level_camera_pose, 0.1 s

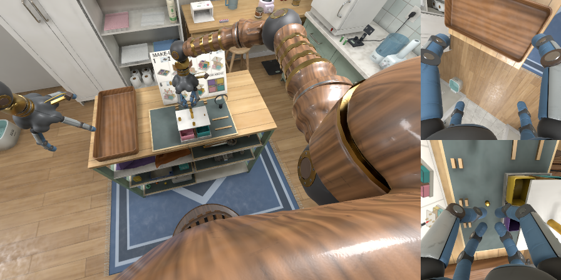R -124 749 651, 3 99 -15, -52 -11 -85, 30, tips 0 -25 178, 25 0 178, 0 25 179, -25 0 179. L -587 568 397, -19 91 36, 96 26 -15, 195, tips 0 110 179, 110 0 179, 0 -110 179, -110 0 179. Camera 1729, 0 88 48, 100 0 0
R469687413503599485448489415030t500500500i500500500m500500500r500500500 L353642349481591536596526485195t500500500i500500500m500500500r500500500

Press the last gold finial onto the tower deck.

R468696413503599486448490415030r500500499
